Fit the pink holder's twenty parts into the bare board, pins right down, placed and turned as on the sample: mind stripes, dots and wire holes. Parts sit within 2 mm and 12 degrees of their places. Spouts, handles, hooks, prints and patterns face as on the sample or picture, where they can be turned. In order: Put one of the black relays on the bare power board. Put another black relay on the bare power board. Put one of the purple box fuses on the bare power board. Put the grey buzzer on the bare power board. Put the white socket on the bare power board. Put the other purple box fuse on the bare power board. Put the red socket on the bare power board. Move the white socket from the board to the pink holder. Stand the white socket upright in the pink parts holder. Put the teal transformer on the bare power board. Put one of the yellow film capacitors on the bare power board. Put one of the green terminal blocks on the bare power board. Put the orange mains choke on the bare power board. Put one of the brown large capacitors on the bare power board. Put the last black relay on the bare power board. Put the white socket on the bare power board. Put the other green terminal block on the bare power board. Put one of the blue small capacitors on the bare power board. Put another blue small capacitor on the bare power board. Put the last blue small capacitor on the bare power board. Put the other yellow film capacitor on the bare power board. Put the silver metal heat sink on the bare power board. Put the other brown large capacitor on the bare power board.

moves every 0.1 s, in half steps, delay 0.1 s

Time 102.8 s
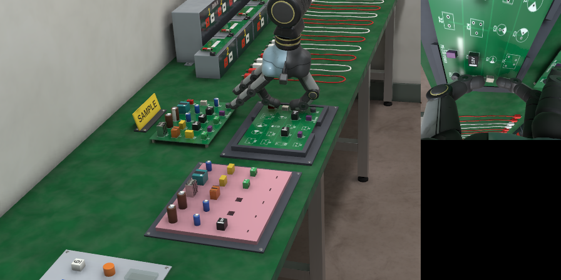C527 R529681641494598518403490523021t500476658i530623659m500521660r470625657e567509592

R501504502
hold
R500504500
R500500500
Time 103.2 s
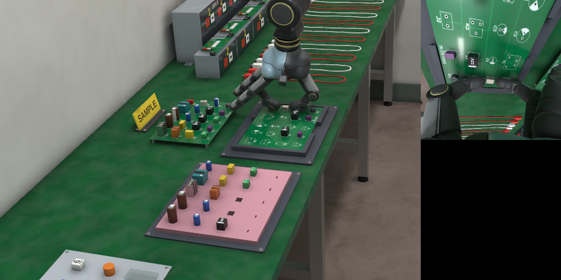C527 R529682641494598518403490523021t500477658i530623659m500521660r470625657e567509593

hold
hold
hold
hold
hold
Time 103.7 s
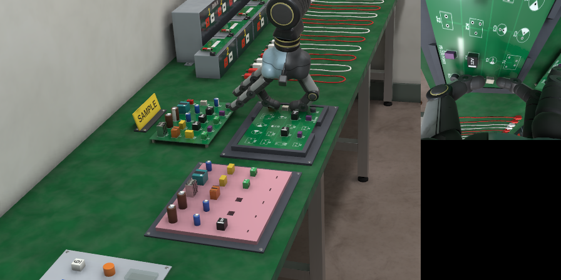C527 R529682641494598518403490523021t500477658i530623659m500521660r470625657e567509593

Rt500503500i500502498m500497500
Rt500505500m500495500
Rm500495500
Rt500504500m500495500
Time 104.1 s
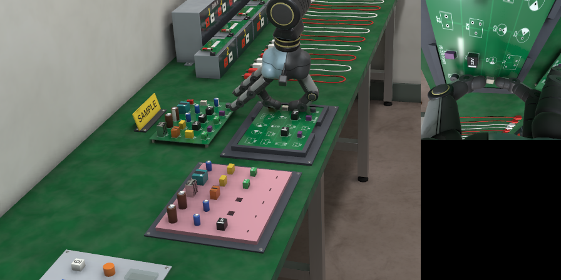C527 R529682641494598518403490523013t500480658i530622660m500517660r470625657e567509593

Rt500499500m500499500
Rt500500499i500501499m500497498r500498502
Ri500498501r500495504
Rt500502499i500497502m500496498r500494505
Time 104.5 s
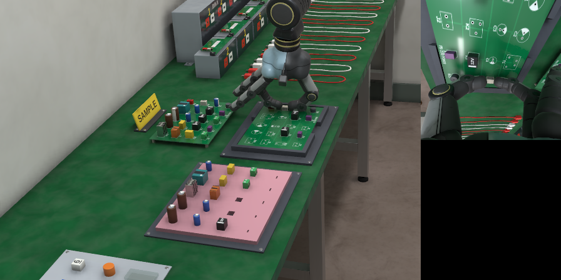C527 R529682641494598518403490523012t500480658i530620661m500515660r470623659e567509593

Ri500498502m500497499r500494505
Rr500493505
Ri500502498r500494505
R500498500t500502499i500501499r500495504
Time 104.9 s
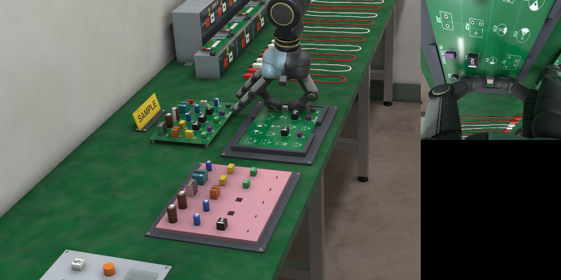C527 R529682641494598518403490523011t500480658i530615665m500515660r470615665e567509593

R500494500r500496502
R500486500r500500499
R500474500t500502499r500500499
R499464496m500498499r500498501
